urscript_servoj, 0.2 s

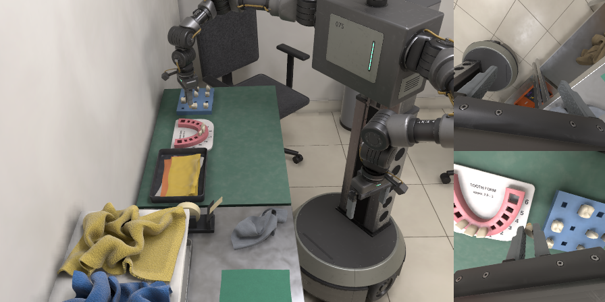R joints 90 68 -112 89 -69 0 -59, 450 -554 105, 0 -1 -100, -17 -99 1, 14. L joints 100 52 -119 132 -70 -9 -111, 379 328 148, 0 -1 -100, 99 -14 0, 108. Torso joints 760. Base. Camera 1190 850 1096, -42 -65 -63, -82 58 -5
servoj([1.5764, 1.1899, -1.9496, 1.5594, -1.2016, 0.0020, -1.0325]) # right
rq_move(222) # right
servoj([1.7492, 0.9052, -2.0752, 2.3015, -1.2182, -0.1495, -1.9443]) # left
rq_move(5) # left
set_torso([0.760])
set_base([0.000, 0.000, 0.0000])

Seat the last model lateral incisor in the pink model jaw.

servoj([1.5580, 1.1737, -1.9193, 1.6085, -1.2160, -0.0214, -0.8134]) # right
rq_move(255) # right
set_base([0.000, 0.000, 0.0005])
